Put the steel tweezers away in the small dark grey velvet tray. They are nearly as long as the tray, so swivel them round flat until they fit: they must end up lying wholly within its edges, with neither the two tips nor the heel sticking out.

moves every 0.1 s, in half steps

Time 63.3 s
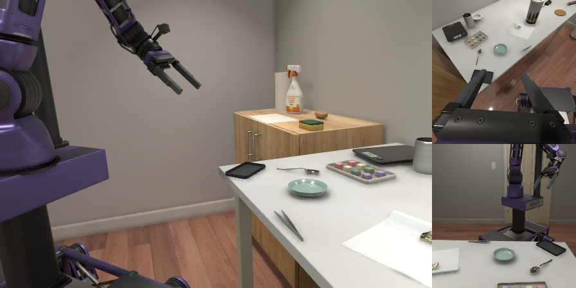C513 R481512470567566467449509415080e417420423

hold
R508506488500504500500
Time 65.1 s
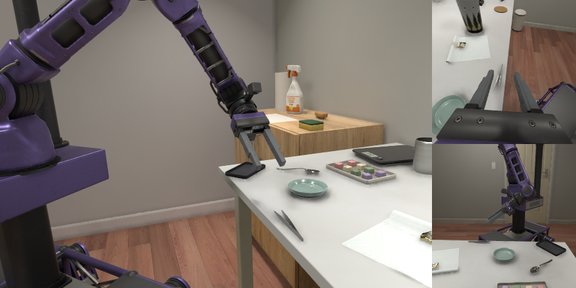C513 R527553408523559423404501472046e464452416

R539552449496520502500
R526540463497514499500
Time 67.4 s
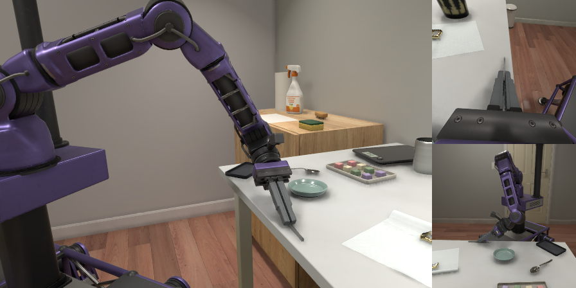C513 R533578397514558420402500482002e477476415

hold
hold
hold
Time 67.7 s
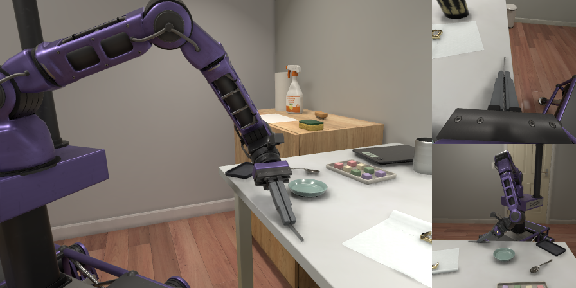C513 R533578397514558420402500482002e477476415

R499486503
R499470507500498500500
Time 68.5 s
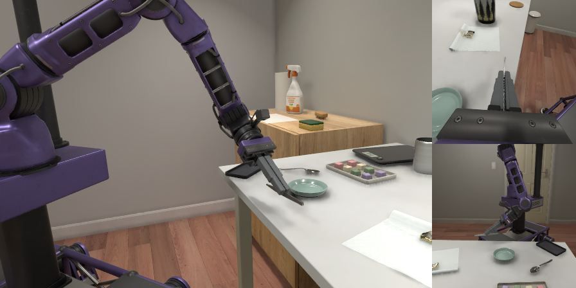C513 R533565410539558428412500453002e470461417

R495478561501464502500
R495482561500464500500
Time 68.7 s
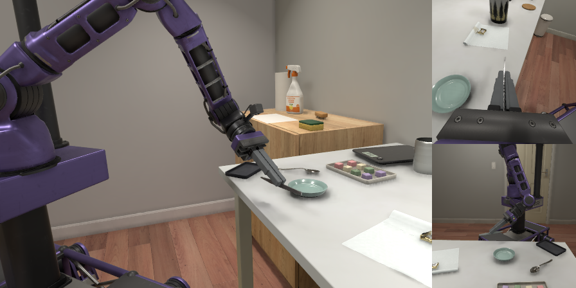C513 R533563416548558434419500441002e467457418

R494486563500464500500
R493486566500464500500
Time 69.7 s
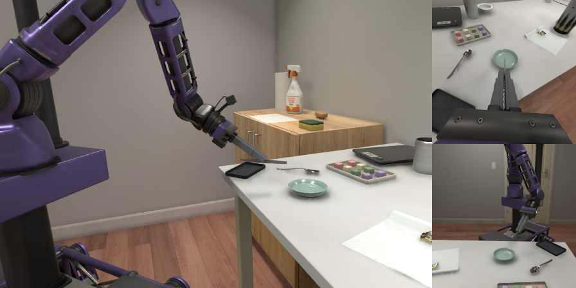C513 R529559452579558479474500403002e460448424

R490504567500464500500
R488506568500464500500
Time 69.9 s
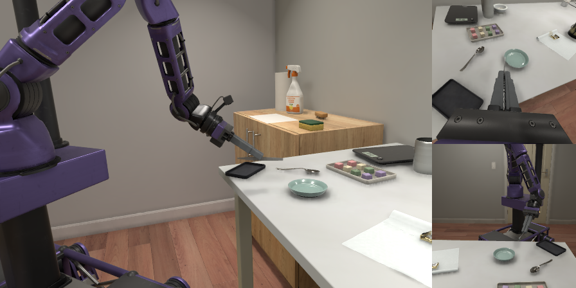C513 R528560460581558489487500401002e460448424

R488508568501464502500
R490510567501462502500
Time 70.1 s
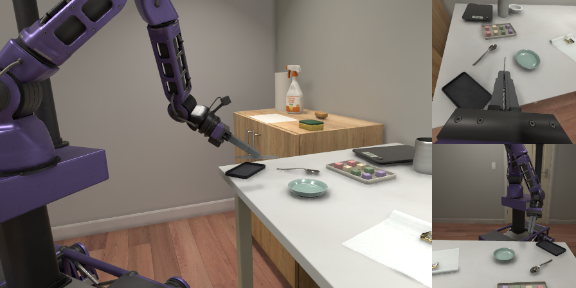C513 R527560467581558500500500400002e460448425

R489512566502462499500
R487516566502464499500
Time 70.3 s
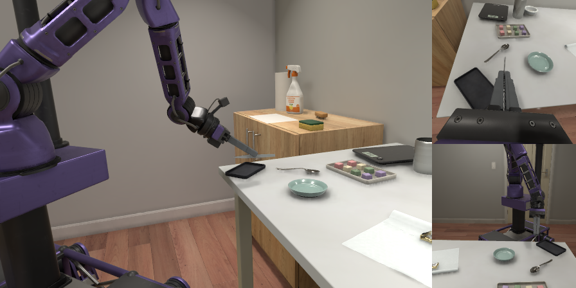C513 R526561472581558509511500401002e461449424

R486520565500464500500
R487522562500464500500
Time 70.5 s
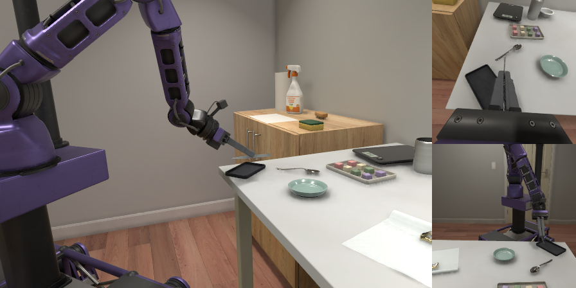C513 R524564481579558522527500404002e462451424

R488524553501466502500
R490524543501472502500
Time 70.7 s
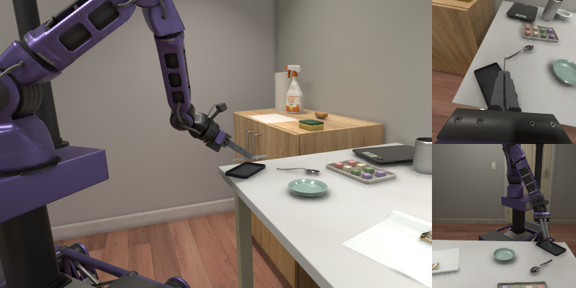C513 R523567486575558531538500408002e465454423

R493526534500482500500
R493524525
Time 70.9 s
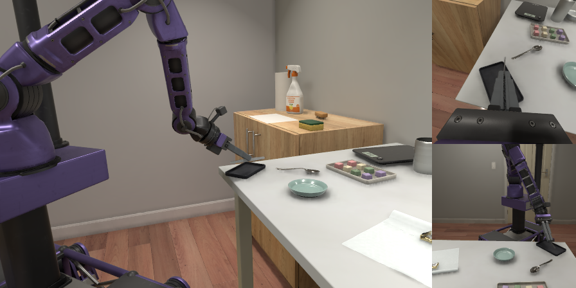C513 R523569489573558535543500410002e466457423

R497516512502498499500
hold
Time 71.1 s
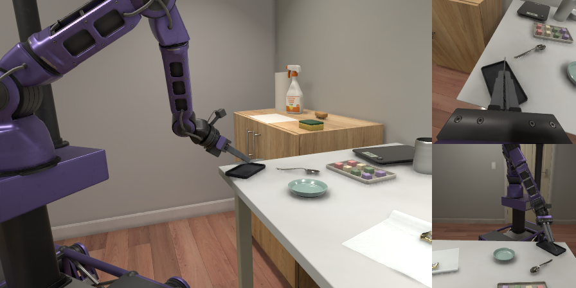C513 R522571491573558536544500410002e468459424

R502500499500500500500
hold
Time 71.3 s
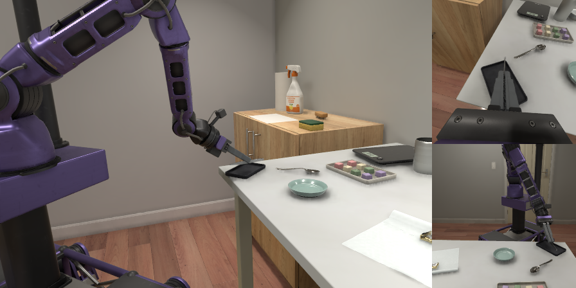C513 R522571491573558536544500410002e468459424

hold
R499510498500498500500
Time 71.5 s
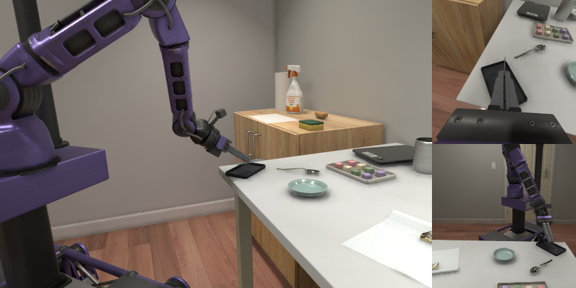C513 R522571491573558536544500410002e468459424

R497522499
R500524500499498498500
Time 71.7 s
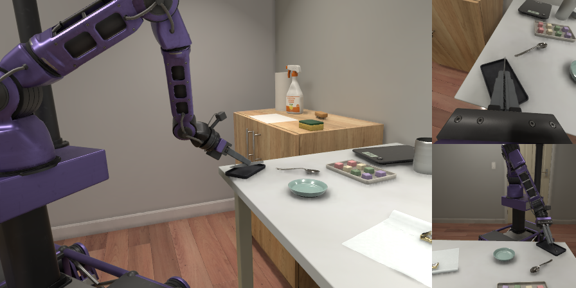C513 R522573491573558536545500410002e469461424

R498520501
R500514500
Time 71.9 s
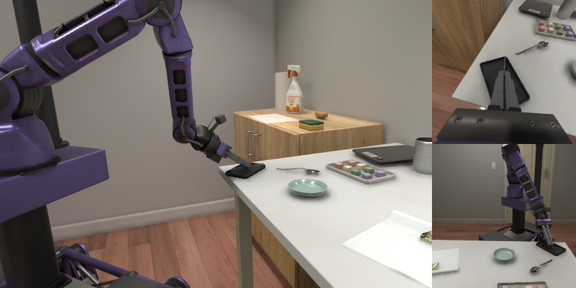C513 R522575491573558536545499411002e470463424

R500510500
R500506500
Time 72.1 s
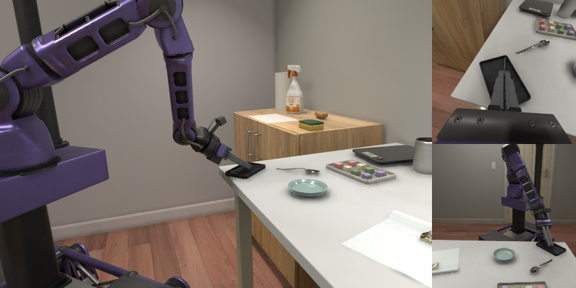C513 R522576491573558536545499411002e471464424

hold
hold
hold
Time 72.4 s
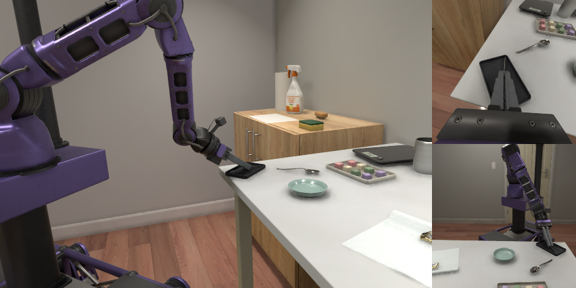C513 R522577491573558536545499411002e471464424

R500500500500500500518
hold
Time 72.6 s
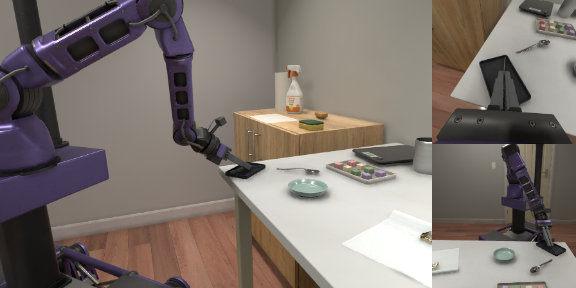C513 R522577491573558536545499411009e471464424

hold
hold
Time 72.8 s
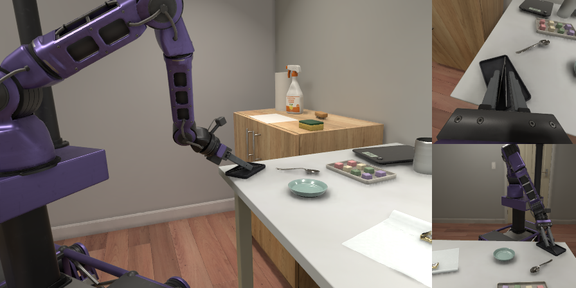C513 R522577491573558536545499411020e471464424

R500492500
R500478500e489478500
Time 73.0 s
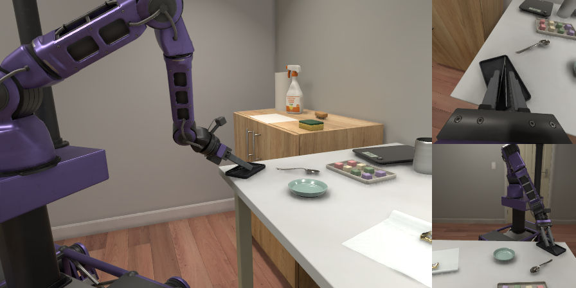C513 R522576491573558536545499411020e471464424

R495456498e477458497
R484436494e465440489
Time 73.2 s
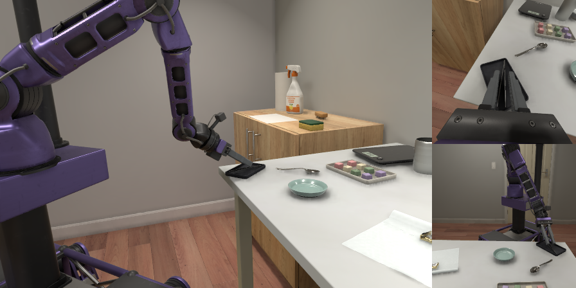C513 R522572490573557536545499411020e468460424

R475426487500500500540e454428485
R468424481500500500540e447426483
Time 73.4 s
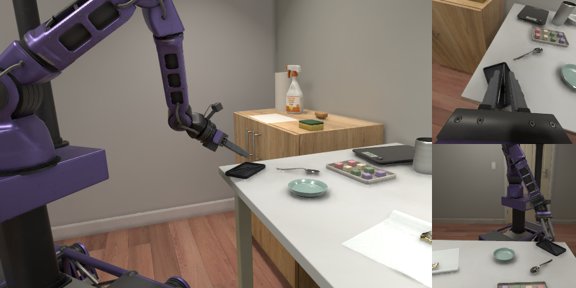C513 R519564489573557537545499411025e464452422

R465436480500500500540e449436482
R469452483500500500540e457452486
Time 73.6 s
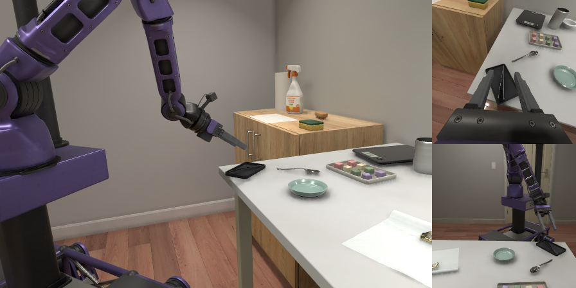C513 R515556487573557537545499411054e458445420

R478472490e471470493
R490488496
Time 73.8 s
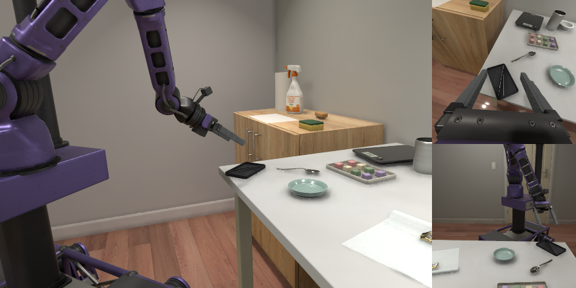C513 R512553486573557537545499411080e454441419

hold
hold
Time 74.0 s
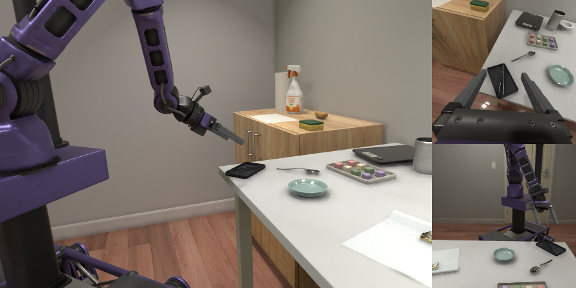C513 R512553486573557537545499411079e454441419

hold
hold
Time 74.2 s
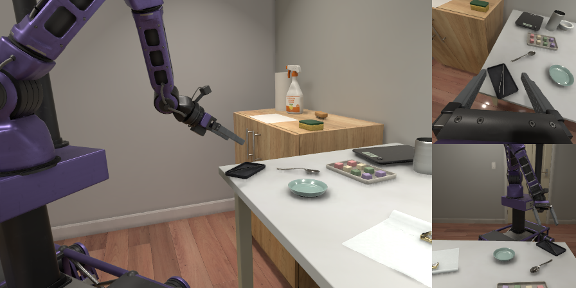C513 R512553486573557537545499411079e454441419

hold
hold
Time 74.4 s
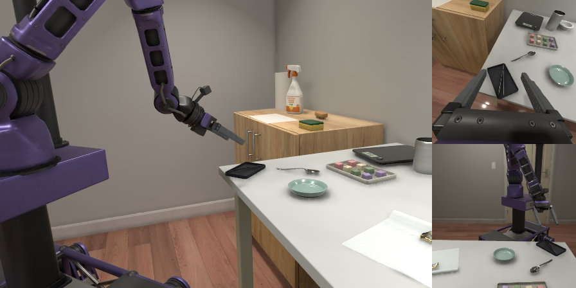C513 R512553486573557537545499411079e454441419

hold
hold
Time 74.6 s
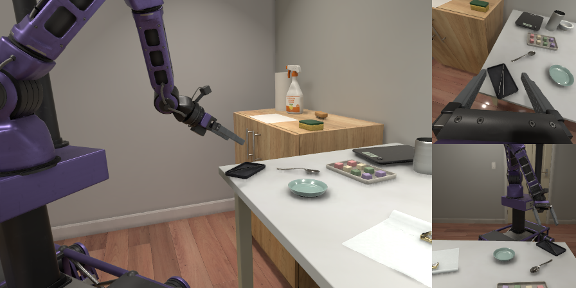C513 R512553486573557537545499411079e454441419

done
